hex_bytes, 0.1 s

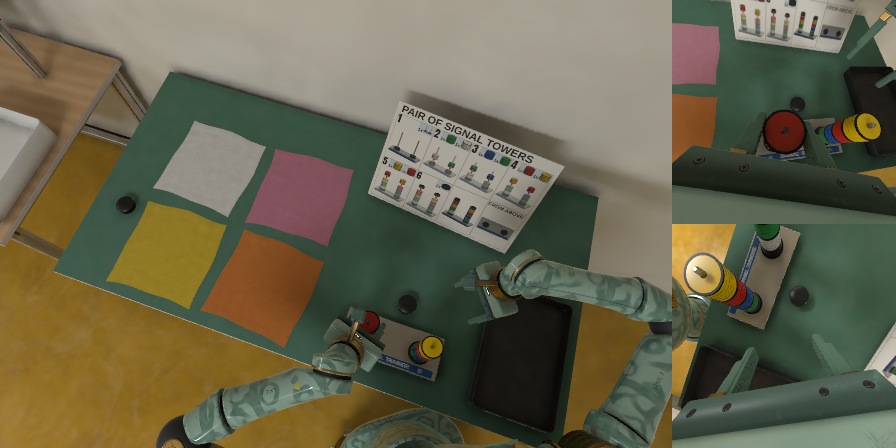R 299 1011 188, -32 94 -8, -26 -1 97, 76. L 71 980 141, 38 74 55, 82 1 -58, 49. Base. Camera 2005, 0 94 35, 100 0 0

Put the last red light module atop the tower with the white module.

8008008008008008004F57C67FE8448008008009A4800800800
